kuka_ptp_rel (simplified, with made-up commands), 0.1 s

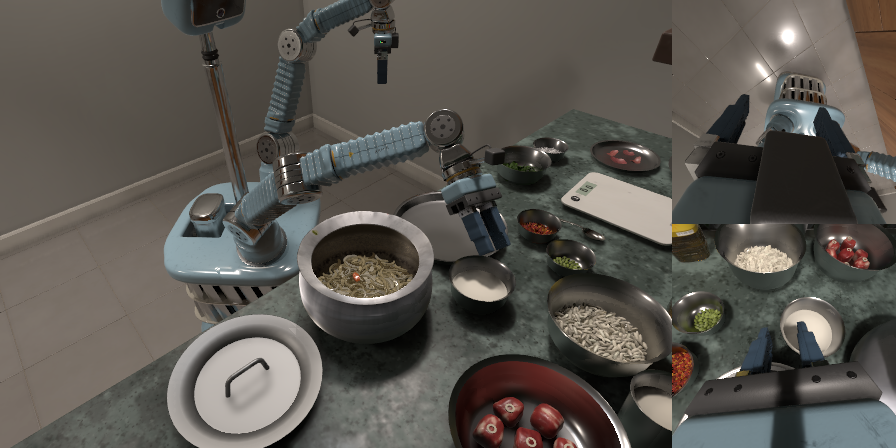R joints 28 31 46 49 -88 81 -140, 626 -545 81, 37 -69 -62, -75 -62 24, 37. L joints -30 12 -7 62 -19 113 17, 424 202 117, 0 0 -100, 0 -100 0, 94. Torso joints 250. Camera 429 -1143 606, -10 77 -63, 99 9 -5

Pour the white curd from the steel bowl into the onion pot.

R: PTP_REL {A1 0.44, A2 0.76, A3 -0.31, A4 -0.66, A5 -0.01, A6 -0.96, A7 -0.34}
